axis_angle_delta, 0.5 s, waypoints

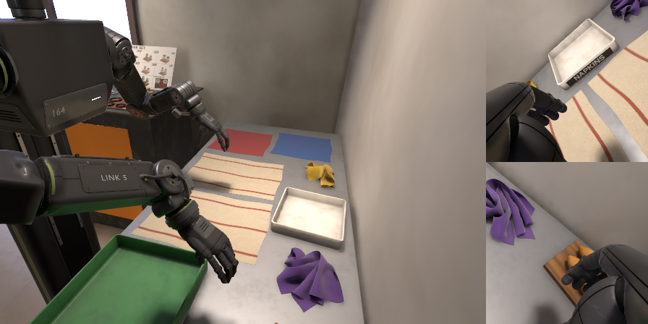R 527 -167 937, 2 -1 -100, 99 -14 2, 51, tips 13 12 106, 18 74 106, 3 77 105, -10 81 102, -24 81 89. L 357 276 977, 0 0 -100, -100 0 0, 81, tips 13 10 103, 18 -89 104, 3 -90 105, -11 -90 102, -24 -88 86. Base. Camera 672 -529 1383, -21 85 -48, 97 26 3

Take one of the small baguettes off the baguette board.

right position: 8.4 -8.1 -2.0; rotation: -0.06 -0.23 -0.97 10.3; gripper: 7.0; thumb: 0.0 -1.4 -0.2; index: 0.0 0.7 -0.1; middle: 0.0 0.3 0.0; ring: 0.0 0.0 0.0; little: 0.0 0.0 0.0
left position: -0.1 0.0 0.1; rotation: -0.60 -0.80 0.05 0.2
base: 0.1 -0.1 0.1
